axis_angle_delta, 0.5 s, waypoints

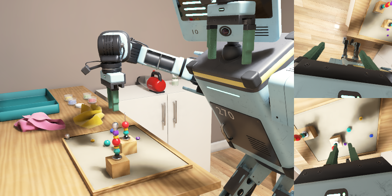R 524 -149 167, 0 0 -100, 0 -100 0, 32. L 361 237 362, 0 0 -100, 0 -100 0, 110. Base. Camera 835 784 445, -41 -88 -25, -90 43 -3

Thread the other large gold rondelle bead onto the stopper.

right position: 5.2 -9.1 -6.4; rotation: -0.44 -0.82 -0.35 0.1
left position: 0.1 -0.1 0.0
base: 0.0 0.0 0.0
